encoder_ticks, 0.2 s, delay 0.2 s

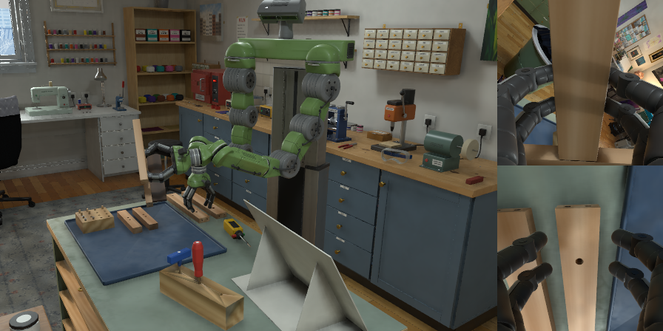R joints -3 -11 8 116 120 148 143, 372 -186 59, 0 0 -100, 94 -35 0, 62, tips 18 -39 147, 18 38 147, -18 39 146, -18 -39 147. L joints -17 23 6 84 -151 42 -84, 730 -99 332, 77 -63 -11, -31 -51 80, 42, tips 18 30 144, 18 -29 144, -18 -29 144, -18 29 145. Torso joints 795. Base. Camera 1688 1002 747, -78 -56 -28, -58 81 2
2018,1918,2144,3365,3411,3729,3677,62,18,-39,147,18,38,147,-18,39,146,-18,-39,147,1856,2309,2117,3001,330,2526,1095,42,18,30,144,18,-29,144,-18,-29,144,-18,29,145,795,0,0,2048

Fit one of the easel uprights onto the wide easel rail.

2011,1932,2091,3349,3500,3612,3773,62,18,-39,147,18,39,147,-18,39,147,-18,-39,147,1856,2308,2119,3002,328,2528,1100,28,18,-18,118,20,31,100,-16,31,98,-16,-31,100,795,0,0,2048
